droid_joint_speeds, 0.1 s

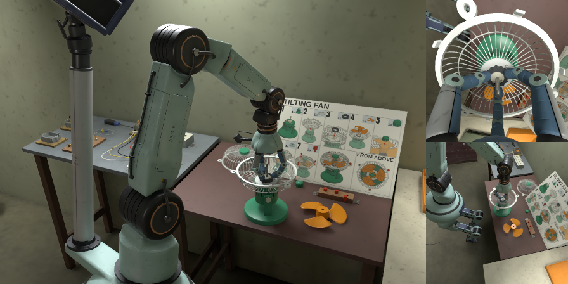R joints 8 3 115 2 49 -2, 383 -50 149, 1 0 -100, 99 -11 1, 30, tips 0 -21 143, 23 10 145, -19 13 145. Torso joints 130. Base. Camera -505 -633 797, 66 60 -45, 65 -76 -5

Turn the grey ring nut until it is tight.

[-0.01, 0.02, 0.01, 0.00, -0.02, 0.16, 0.90, 0.000, 0.000, 0.000, 0.000, 0.000, 0.000, 0.000, 0.000, 0.000, 0.000, 0.000, 0.000, 0.00]
